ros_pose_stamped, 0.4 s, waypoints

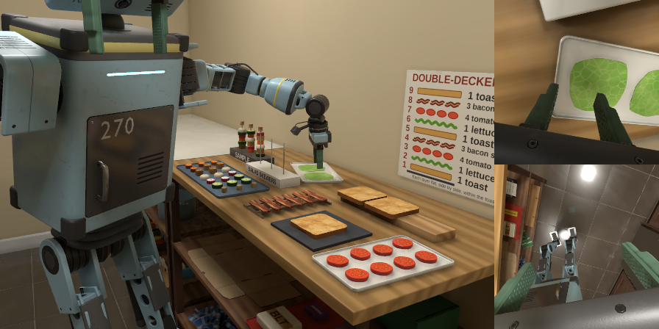R 359 -240 467, 0 0 -100, 0 -100 0, 110. L 254 701 72, -1 13 -99, -58 81 11, 46. Base. Camera 854 -691 457, -53 81 -25, 84 54 0
right_pose: {position: {x: 0.3592, y: -0.2400, z: 0.4671}, orientation: {x: -1.000, y: 0.000, z: -0.002, w: 0.000}}
right_gripper: {position: 0.1100}
left_pose: {position: {x: 0.2545, y: 0.7006, z: 0.0718}, orientation: {x: -0.302, y: 0.951, z: 0.064, w: 0.017}}
left_gripper: {position: 0.0460}
base: {forward: 0.0000, left: 0.0000, turn_left: 0.000}

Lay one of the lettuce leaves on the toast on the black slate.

right_pose: {position: {x: 0.3594, y: -0.2399, z: 0.4669}, orientation: {x: -1.000, y: 0.000, z: -0.001, w: 0.000}}
left_pose: {position: {x: 0.2411, y: 0.7462, z: 0.0477}, orientation: {x: -0.386, y: 0.923, z: -0.002, w: 0.001}}
base: {forward: 0.0003, left: 0.0001, turn_left: 0.000}
